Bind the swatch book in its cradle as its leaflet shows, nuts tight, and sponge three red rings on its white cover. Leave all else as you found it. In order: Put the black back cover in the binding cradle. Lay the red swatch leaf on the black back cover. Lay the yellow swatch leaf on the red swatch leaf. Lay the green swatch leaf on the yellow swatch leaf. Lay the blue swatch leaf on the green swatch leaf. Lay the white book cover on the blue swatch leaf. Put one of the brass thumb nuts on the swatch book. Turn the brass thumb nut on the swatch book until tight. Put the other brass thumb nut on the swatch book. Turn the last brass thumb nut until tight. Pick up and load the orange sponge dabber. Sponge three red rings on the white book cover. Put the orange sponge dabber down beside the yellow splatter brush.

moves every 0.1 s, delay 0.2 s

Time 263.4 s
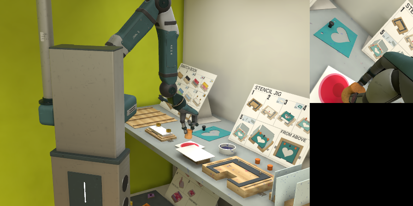C516 R538648658500600500591500542004t515532625i515560627m506543573e503507639

R500500501500500500500
R500500500
R501504504500499500500
R503512510500498500500
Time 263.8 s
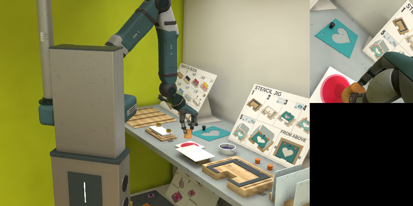C516 R538648659500600500591500542004t515532625i515560627m506543573e503507639

R504519512500497499500
R503522509
R501520506500499500500
R500516503
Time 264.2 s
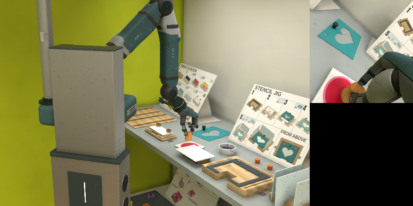C516 R539654663500600500589500545004t515532625i515560627m506543573e509514644

R500513501
R500511500
R500507500
R500503500
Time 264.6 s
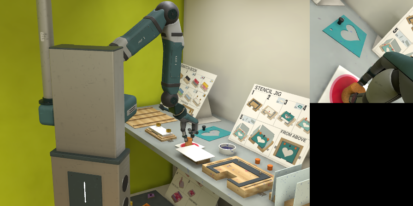C516 R539661664500600500589500546004t515532625i515560627m506543573e513520646

hold
hold
R500489500
R499477500500500500500
